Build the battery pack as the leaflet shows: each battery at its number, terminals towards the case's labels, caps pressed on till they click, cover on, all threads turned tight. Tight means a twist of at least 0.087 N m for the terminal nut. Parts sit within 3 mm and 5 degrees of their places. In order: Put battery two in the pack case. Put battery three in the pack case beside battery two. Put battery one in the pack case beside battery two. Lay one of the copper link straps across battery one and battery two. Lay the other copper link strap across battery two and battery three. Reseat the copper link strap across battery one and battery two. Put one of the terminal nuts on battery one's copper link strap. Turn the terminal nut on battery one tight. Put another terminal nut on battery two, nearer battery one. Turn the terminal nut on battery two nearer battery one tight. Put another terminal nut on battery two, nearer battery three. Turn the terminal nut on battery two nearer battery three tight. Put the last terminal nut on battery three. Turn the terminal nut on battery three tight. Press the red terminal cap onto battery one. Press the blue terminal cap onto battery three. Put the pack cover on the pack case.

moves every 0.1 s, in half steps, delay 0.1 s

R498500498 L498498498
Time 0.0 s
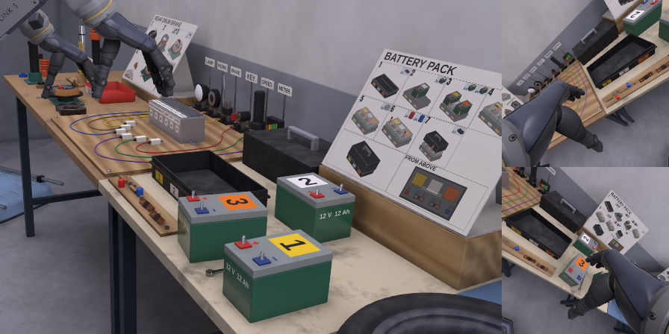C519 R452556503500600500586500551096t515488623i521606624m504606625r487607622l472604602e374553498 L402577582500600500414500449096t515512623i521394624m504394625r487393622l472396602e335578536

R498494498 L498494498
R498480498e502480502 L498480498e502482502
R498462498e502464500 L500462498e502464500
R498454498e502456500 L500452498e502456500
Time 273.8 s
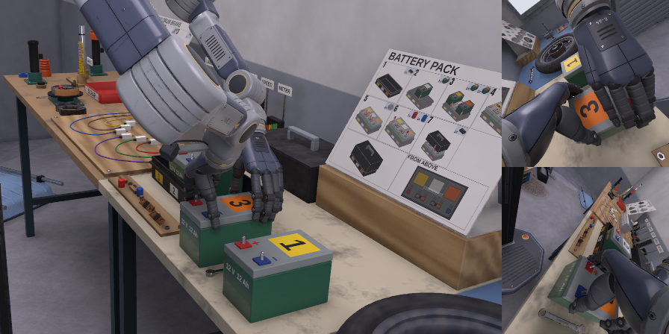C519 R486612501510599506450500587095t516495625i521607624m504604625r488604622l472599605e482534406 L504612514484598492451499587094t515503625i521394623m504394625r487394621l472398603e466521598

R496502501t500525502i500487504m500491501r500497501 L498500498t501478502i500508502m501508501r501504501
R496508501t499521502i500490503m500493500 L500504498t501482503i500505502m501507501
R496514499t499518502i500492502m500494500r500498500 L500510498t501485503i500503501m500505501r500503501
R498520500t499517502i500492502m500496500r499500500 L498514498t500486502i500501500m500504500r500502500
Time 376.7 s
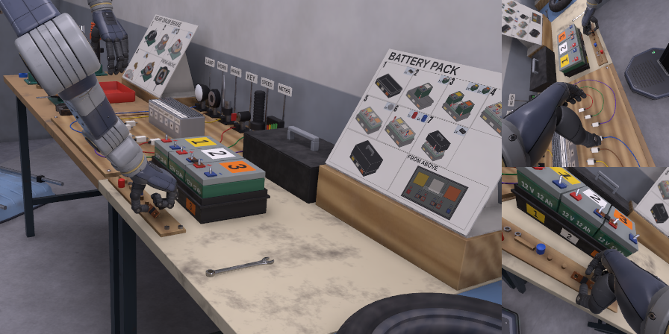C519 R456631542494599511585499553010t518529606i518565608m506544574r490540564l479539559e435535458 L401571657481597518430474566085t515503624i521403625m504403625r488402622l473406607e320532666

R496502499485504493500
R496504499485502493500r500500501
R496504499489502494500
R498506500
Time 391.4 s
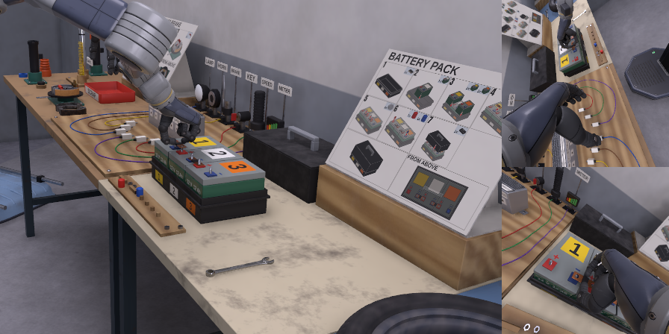C519 R464607585493599513586499551005t518533607i518560608m507545563r490542556l478542551e458532490 L401571657481597518430474566085t515503624i521403625m504403625r488402622l473406607e320532666

R500512498
hold
R498502498
hold
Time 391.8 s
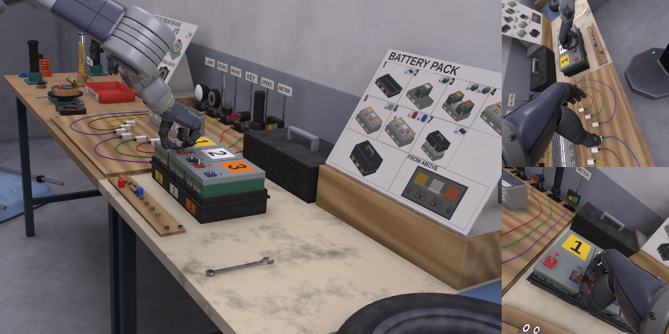C519 R464609585493599513586499551005t518533607i518560608m507545563r490542556l478542551e458534491 L401571657481597518430474566085t515503624i521403625m504403625r488402622l473406607e320532666

hold
Rt500504498i501496498
Rt500499500i500499500
Rt500498500i500501500
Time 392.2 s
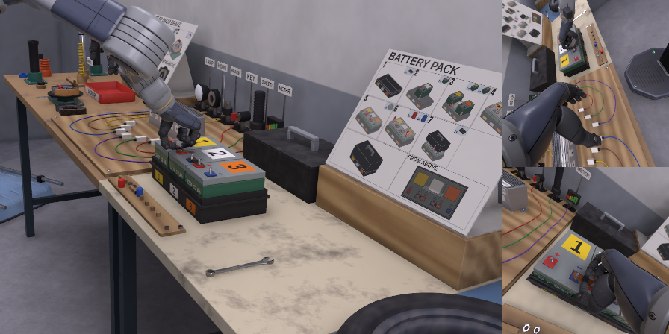C519 R464609585493599513586499551005t518533606i518560608m507545563r490542556l478542551e458534491 L401571657481597518430474566085t515503624i521403625m504403625r488402622l473406607e320532666

Rt500497500i500503500
Rt500496500i499505500
Ri499506500m500499503r500499502l500499501
Rt499497500i499504500m500499507r501497503l501497503
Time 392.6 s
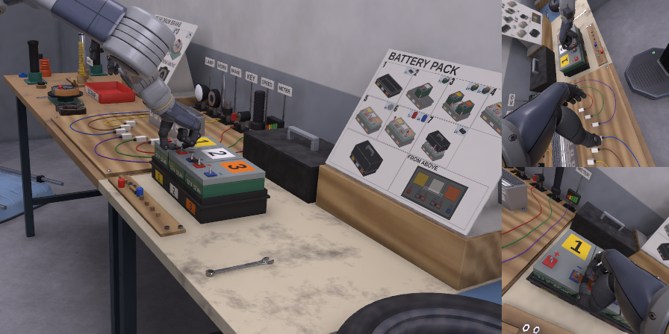C519 R464609585493599513586499551009t518530606i518563608m507545563r490542556l478542551e458534491 L401571657481597518430474566085t515503624i521403625m504403625r488402622l473406607e320532666

Rt499499500m500498507r500499506l500499504
Rm500499507r500499504l501499503
Rm500500505r500500503l500501504
Rr500500502l501499504
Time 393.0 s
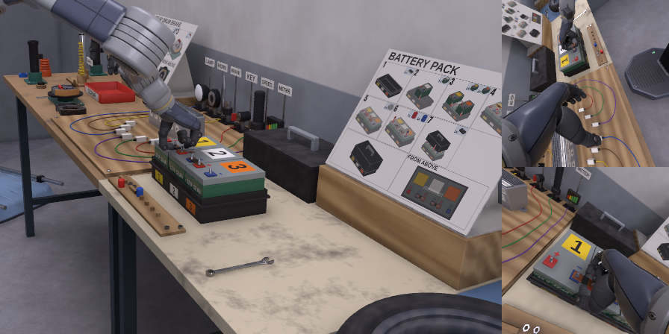C519 R464609585493599513586499551012t517528606i517567608m507543570r490540561l478540555e458534491 L401571657481597518430474566085t515503624i521403625m504403625r488402622l473406607e320532666

Rm500501502r500500502l501499504
Rr500500502
R498494498496500499500t500502499i500498499r500500503l500500501
R498486498485500493500t501508497i502492496m500500499r500501500l500500499
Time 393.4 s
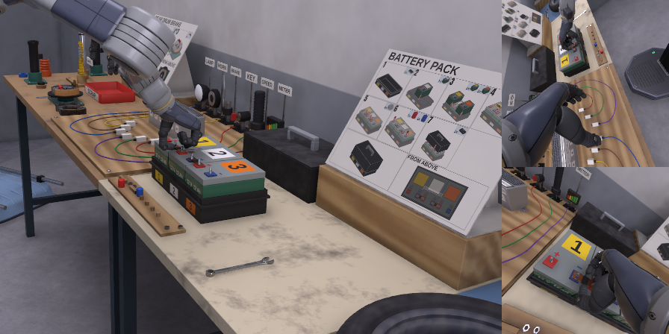C519 R464609585493599513586499551013t517528606i517567608m507544574r490540564l479539559e458534491 L401571657481597518430474566085t515503624i521403625m504403625r488402622l473406607e320532666

R492474499481496491500t500502499i500498499m499500500r500500501l500500501e522470538
R482462501485488491500t501508497i501492497m500500498r500500499l500500499e521462530
R462464498491474494500t500499502i500501502m500500501r500500501l500500501e516462513
R430480497496454497500t500501500i500497500m501500500l500500499
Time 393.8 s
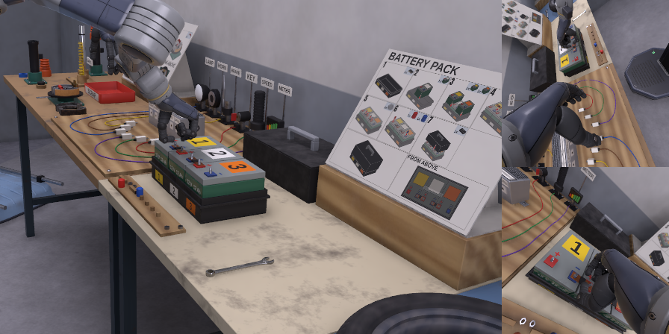C519 R462604585498600503584500555006t518532605i518562606m506544573r490540565l479539559e461528496 L401571657481597518430474566085t515503624i521403625m504403625r488402622l473406607e320532666

R408498493498438498500t500507498i501492498m500500498r500501498l501501498
R402510494500430500500t500498501i500501501m500500501r500500501l501500500e507474497
R415532496500432500500e509478508
R439558498502438500500l500500502
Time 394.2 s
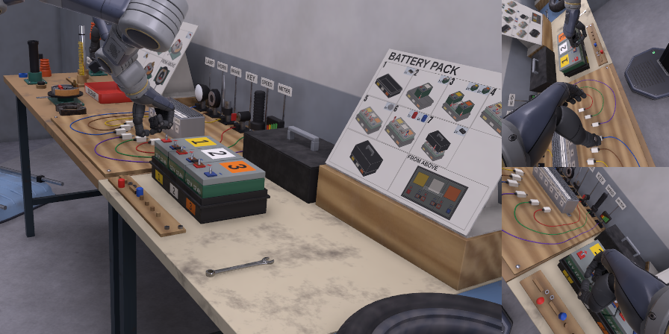C519 R444602584500600500553500585000t518537604i519556605m507544572r490541564l479540558e463523495 L401571656481597518430474566085t515503624i521403625m504403625r488402622l473406607e320532666

R464576500502448502500i499503501l500500501
R486578500500462502500
R496566497500474500500
R498546498502482500500
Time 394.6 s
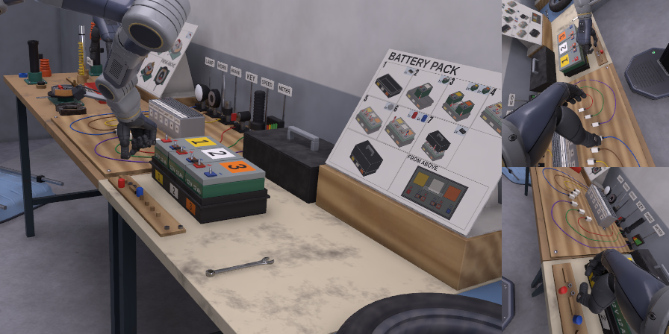C519 R435617584500600500516500599006t518532606i518562608m507544574r490540566l479539560e463524499 L401571657481597518430474566085t515503624i521403625m504403625r488402622l473406607e320532666

R498528498502490500500
hold
hold
hold
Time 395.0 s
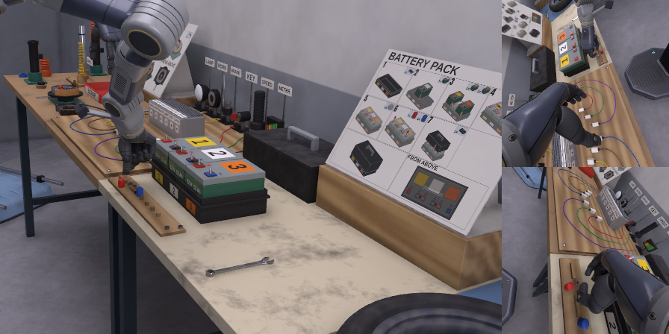C519 R435624584500600500507500600007t518531606i518563608m507544574r490540566l479539560e463527501 L401571657481597518430474566085t515503624i521403625m504403625r488402622l473406607e320532666

hold
R500510500500504500500t500501500i500499500
R500522502498508500500
R500522502
R500518500500502498500
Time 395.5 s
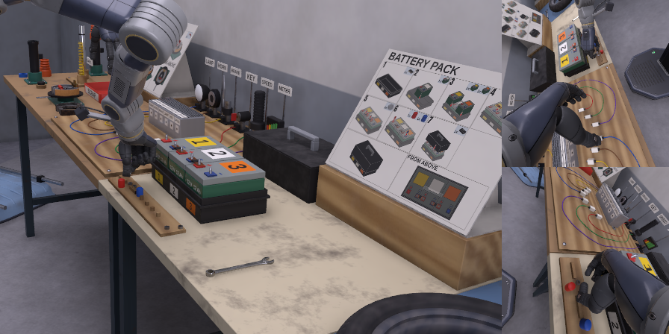C519 R435627584499600500510500599006t518532606i518562608m507544574r490540566l479539560e462530501 L401571657481597518430474566085t515503624i521403625m504403625r488402622l473406607e320532666

R500516498
R498514498
R498512498
R498512498e499504508
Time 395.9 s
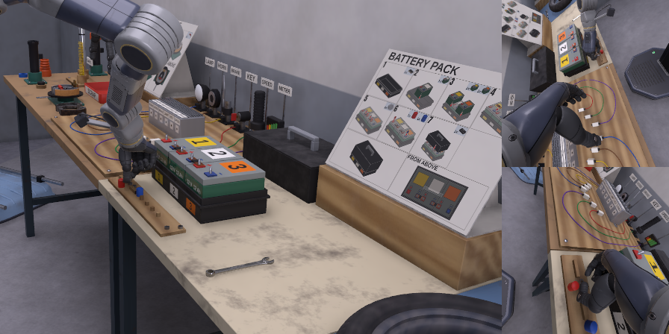C519 R436631585500600500511500599005t518532606i518562608m507544574r490540566l479539560e460534500 L401571657481597518430474566085t515503624i521403625m504403625r488402622l473406607e320532666

R500510498e499504508
R500508498
R500506498t499499500
hold
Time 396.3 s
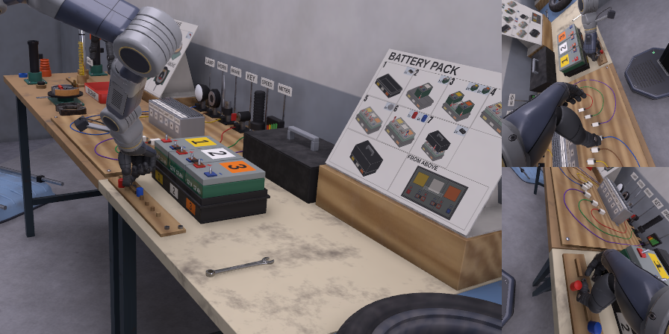C519 R435633585500600500511500599005t518533606i518562608m507544574r490540566l479539560e459535501 L401571657481597518430474566085t515503624i521403625m504403625r488402622l473406607e320532666

R502504498
hold
Rt498499501
Rt499503501i501496500
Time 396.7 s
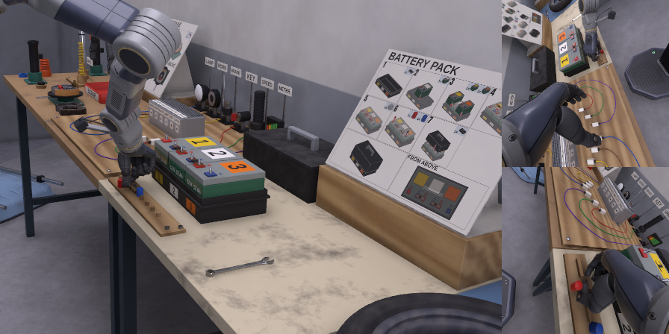C519 R435633585500600500511500599006t518532606i518562608m507544574r490540566l479539560e459536501 L401571657481597518430474566085t515503624i521403625m504403625r488402622l473406607e320532666

Rt499504501i501495500
hold
Rt499503500i500495500
Ri500495500
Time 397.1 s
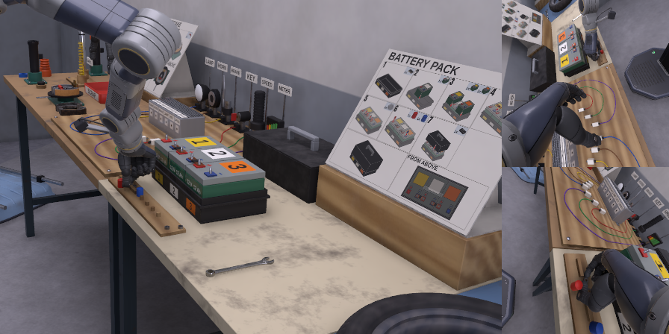C519 R435633585500600500511500599001t519534607i519557608m507544574r490540566l479539560e459536501 L401571657481597518430474566085t515503624i521403625m504403625r488402622l473406607e320532666

Rt499503499i500497500
Rt499501498i500498498m500500499r500500499
Rt500503497i501497497m500500497r500500497l500500497
R503500496
